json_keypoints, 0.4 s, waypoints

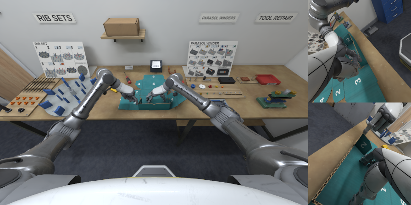R 620 -18 11, 1 3 -100, -1 100 3, 104, tips 9 -11 132, 25 113 135, 6 113 135, -11 113 132. L 572 170 69, 0 4 -100, -1 100 4, 0, tips 27 -85 102, 30 -102 136, 6 -44 71, -11 -41 63. Base. Head 0 52. Camera 126 2 623, 62 0 -78, 0 -100 0
{"right": {"points": [618.6, -21.3, 130.5, 621.2, -79.4, 8.7, 619.5, 44.2, 12.4], "thumb": [8.6, -11.4, 132.0], "index": [25.2, 112.9, 134.7], "middle": [6.4, 112.6, 134.5], "ring": [-11.3, 113.4, 131.6]}, "left": {"points": [571.6, 165.5, 189.4, 571.5, 180.1, 69.9, 571.7, 160.2, 69.1], "thumb": [27.2, -85.3, 101.9], "index": [29.8, -102.0, 135.6], "middle": [5.6, -43.6, 70.7], "ring": [-11.1, -40.5, 63.0]}, "base": [0.0, 0.0, 0.000], "head": [0.001, 0.900]}

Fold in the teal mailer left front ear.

{"right": {"points": [619.8, -19.4, 116.6, 620.2, -79.6, -4.3, 619.0, 44.1, -2.6], "thumb": [9.7, -6.0, 133.2], "index": [25.0, 113.2, 134.6], "middle": [3.9, 116.4, 136.4]}, "left": {"points": [550.8, 132.3, 172.7, 550.5, 146.5, 53.1, 550.8, 126.5, 52.4], "thumb": [27.4, -85.6, 102.3], "index": [30.3, -125.6, 127.2], "middle": [5.8, -43.5, 69.2], "ring": [-11.1, -40.6, 62.9]}, "base": [0.1, -0.1, -0.001]}
